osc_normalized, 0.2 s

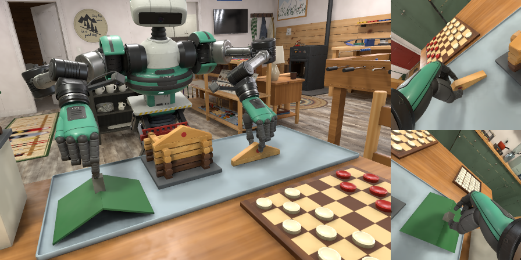R 683 -339 106, 1 0 -100, 100 0 1, 17, tips 15 25 124, 15 70 125, 6 43 74, -10 40 66, -22 40 59. L 653 96 52, 1 0 -100, -100 1 -1, 14, tips 15 -27 124, 15 -68 126, 6 -44 74, -10 -40 66, -21 -39 59. Base. Camera 1216 -326 340, -88 36 -32, 40 91 -6

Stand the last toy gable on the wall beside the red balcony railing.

[0.000, 0.000, 0.000, 0.000, 0.000, 0.000, 0.64, 0.000, 0.000, 0.000, 0.000, 0.000, 0.000, 0.000, 0.000, 0.000, 0.000, 0.000, 0.000, 0.000, 0.000, 0.000, 0.002, -0.001, -0.014, 0.000, 0.000, 0.000, 0.71, 0.000, 0.000, 0.000, 0.000, 0.000, 0.000, 0.000, 0.000, 0.000, 0.000, 0.000, 0.000, 0.000, 0.000, 0.000, 0.000, 0.000, 0.000]
